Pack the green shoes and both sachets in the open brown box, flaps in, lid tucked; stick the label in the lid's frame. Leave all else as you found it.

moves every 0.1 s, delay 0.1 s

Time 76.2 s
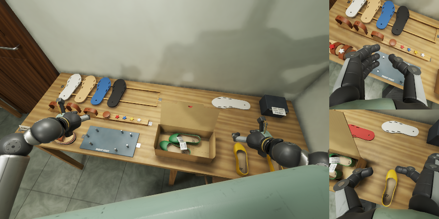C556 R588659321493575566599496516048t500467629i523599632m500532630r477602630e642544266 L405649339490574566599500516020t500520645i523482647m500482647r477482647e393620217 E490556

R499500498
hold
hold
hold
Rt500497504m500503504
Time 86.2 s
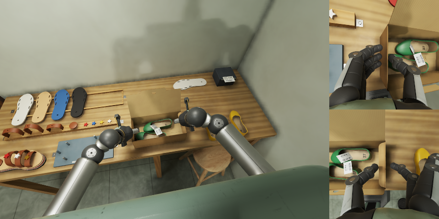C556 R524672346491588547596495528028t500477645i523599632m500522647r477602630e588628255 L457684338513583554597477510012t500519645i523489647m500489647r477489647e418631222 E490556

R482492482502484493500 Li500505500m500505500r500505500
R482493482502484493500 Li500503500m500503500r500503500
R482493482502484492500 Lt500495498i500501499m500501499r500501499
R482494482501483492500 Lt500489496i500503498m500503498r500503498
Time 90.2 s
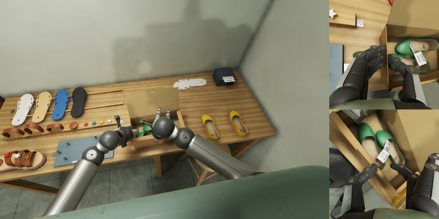C556 R492673334486590541527464589029t500475645i523599632m500522647r477602630e575631261 L457685338513582556597477510000t500513644i523497645m500496645r477495646e417631222 E490556

R500509503501498499500
R500507501501498499500
R501503499501498499500
R501494498502497499500t500497501
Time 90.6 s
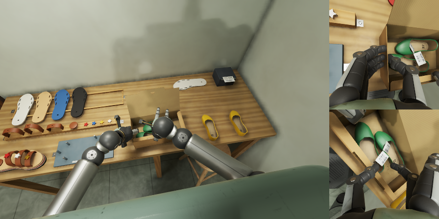C556 R491676336486590542524462589025t500480645i523599632m500522647r477602630e575631263 L457685338513582556597477510000t500514644i523497645m500496645r477495646e417631222 E490556

R501481498504496499500t500496501
R501469501506495498500t500496501
R503462510507492496500t500497500i500504496
R504459519508489494500t500499500
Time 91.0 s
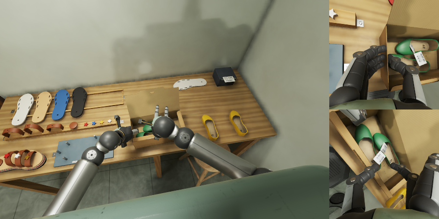C556 R492667336485587547516455588028t500477646i523599632m500522647r477602630e579628267 L457685338513582556597477510000t500514644i523497645m500496645r477495646e417631222 E490556

R504458526507487492500t500500499
R503460532504487492500
R501464537501487493500
R500468538499487494500
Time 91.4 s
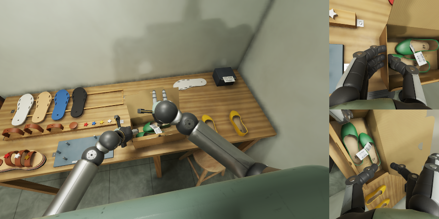C556 R494649349485584551494447585028t500476645i523599632m500522647r477602630e566631267 L457685338513582556597477510000t500514644i523497645m500496645r477495646e417631221 E490556

R499471538498487494500
R499476533497489495500
R500482524498492496500
R501488515499495497500
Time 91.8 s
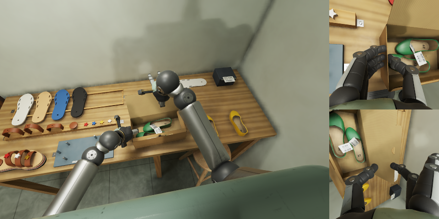C556 R494639364483588545475452584028t500476645i523599632m500522647r477602630e546628273 L457685338513582556597477510000t500514644i523497645m500496645r477495646e418631221 E490556

R501494506
R501497501
hold
hold
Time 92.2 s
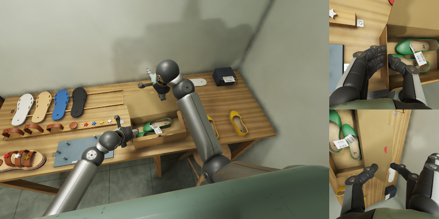C556 R494637367483588544472453584028t500476645i523599632m500522647r477602630e544627274 L457685338513582556597477510000t500514644i523497645m500496645r477495646e417631221 E490556

hold
hold
R501500499
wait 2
R499505507502500501500
R497511515504499502500
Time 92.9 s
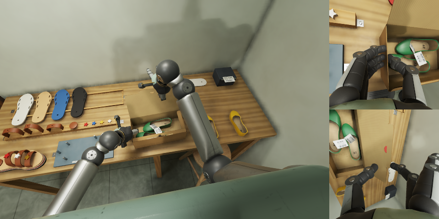C556 R494638369483587545472452583028t500476645i523599632m500522647r477602630e545627275 L457685338513582556597477510000t500514644i523497645m500496645r477495646e418631221 E490556

R497517519506499502500 Li500506497m500507497r500505498
R497520519508499503500
R499520508509499504500
R502518497510500504500
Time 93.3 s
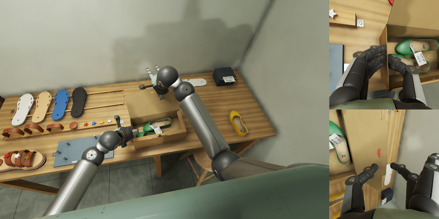C556 R492646375479582554473442577028t500476645i523599632m500522647r477602630e555627277 L457685338513582556597477510000t500514644i523497645m500496645r477495646e418631221 E490556

R503512492513500505500
R503505492515500506500
R503501493516500507500
R502501494517499507500e546486506
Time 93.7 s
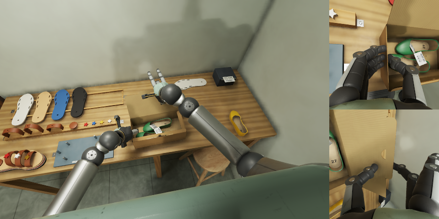C556 R492649373473567569479426563029t500476645i523599632m500523647r477602630e577625276 L457685338513582556597477510000t500514644i523497645m500496645r477495646e417631221 E490556

R502502493517499506500e535488505
R503503493517500506500e522493499
R502504493517500507500m500498499
R502505493517500506500
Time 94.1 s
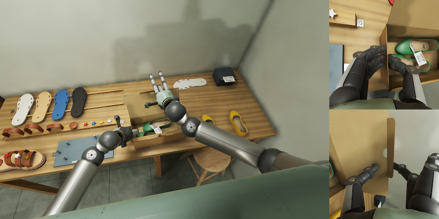C556 R492649370467545583487411543029t500477644i523599632m500524647r477602630e588622276 L457685338513582556597477510000t500514644i523497645m500496645r477495646e417631221 E490556

R502503493512500504500t500499501m500497499
R501499495504500501500m500496499
R499494499495500498500
R498491501487500495500m500496499
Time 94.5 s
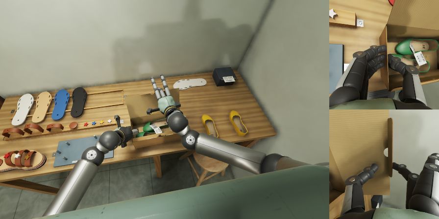C556 R493649369466538586489408537029t500476645i523599632m500523647r477602630e589623274 L457685338513582556597477510000t500514644i523497645m500496645r477495646e417631222 E490556

R499491500483500494500m500496499
R499493498483500494500m500498499
R500496497483501494500m500501500
R500498494483501494500
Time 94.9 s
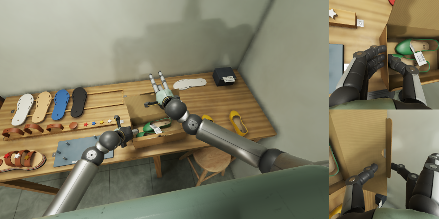C556 R493647368471561573481421558027t500476645i523599632m500520646r477602630e585623277 L457685338513582556597477510000t500514644i523497645m500496645r477495646e417631221 E490556

R501500484483503497500
R502502474483505499500
R503504467485508501500
R504505464486510502500
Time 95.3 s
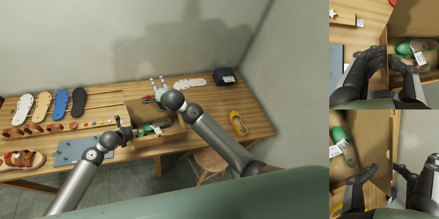C556 R495648359477578559485438577029t500476645i523599632m500522646r477602630e572630267 L457685338513582556597477510000t500514644i523497645m500496645r477495646e418631221 E490556

R505507465488510503500
R504507468490510504500 Lr500504499
R503506475493508503500
R502504483495506502500
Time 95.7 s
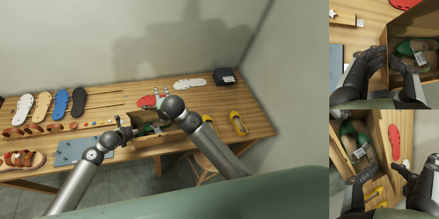C556 R496651345480585549499450587029t500476645i523599632m500523647r477602630e569632258 L457685338513582556597477510000t500514644i523497645m500496645r477495646e417631222 E490556

R501502492
hold
R500500499
hold
Lt500491497i500505498m500505498r500503499
R500500497m500498501 L500500499t500497499i500502499m500502499r500501500
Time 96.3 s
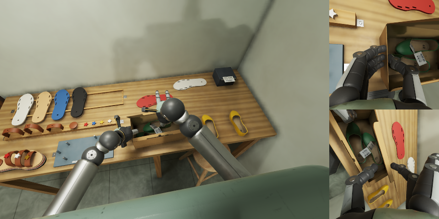C556 R497652343481586548502452588029t500476645i523599632m500523647r477602630e569633257 L457685338513582556597477510000t500514644i523497645m500496645r477495646e417631222 E490556

R501502495500501501500 L500497500t500501500i500499500m500499500r500499500
R502503494m500498500 L499488500
R502503493501501501500 L497478500i500499500m500499500r500499500
R502503492501502501500 L490472501499501500500t500501500i500498500m500498500r500499500e505501503
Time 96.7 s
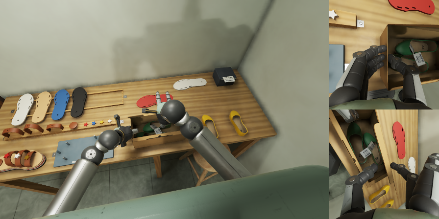C556 R497653341481586548503452588028t500476645i523599632m500522647r477602630e572632256 L456682338513582556597478510002t500515644i523496645m500495645r477494646e418631221 E490556

R502503492 L481471503498502500500t500503500i500496500m500496500r500496500e511503509
R501502493500501501500m500499499 L468476511497505501500t500508500i500488501m500488501r500489500e519504524
R501503493500501501500 L461484520495507501500t500511500i500484501m500485501r500485500e529504542
R501502495500501501500 L474492534493509502500t500513500i500483501m500484501r500484500e524497563
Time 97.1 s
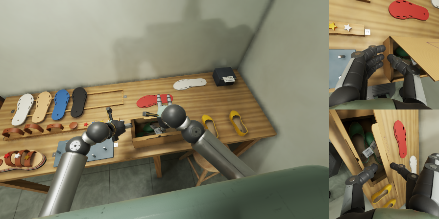C556 R497654339481585549506451587028t500476645i523599632m500522647r477602630e576631257 L445671342515584552598479506013t500519644i523490645m500489646r477488646e426633231 E490556

R501503496500501501500 L496497545492510502500t500512500i500486501m500486500r500486500e511487573
R502507492500503501500 L516499547491509503500t500508500i500491501m500491500
R503512487499506502500 L530502538491508503500t500503501
R506517482496508502500m500501500 L543504526493507502500
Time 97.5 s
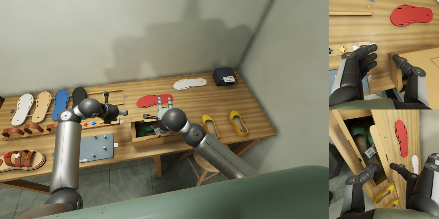C556 R498657336481585549510452587028t500476645i523599632m500521646r477602630e583629258 L446670359518590540598482495040t500531644i523474646m500473646r477473646e431626258 E490556

R508521479493509501500 L550505515494505502500t500498500
R509520481490509500500 L551506510494504502500i500499500
R510517486489508499500 L550506510494504501500t500499500e517483528
R508516491491506499500m500499500 L550507511494504501500e517480530
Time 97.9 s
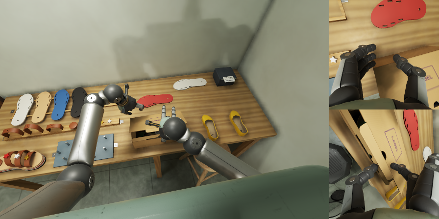C556 R501665328486590541522463590029t500476645i523599632m500523646r477602630e579631251 L467673367519594528598484489040t500530645i523473646m500472646r477472646e438620270 E490556

R506514497495504500500 L548508510494504501500e519479529
R504511501501502501500 L539514505496503500500
R501507504506500502500 L526518500498502500500
R500505505508500503500 L514516494
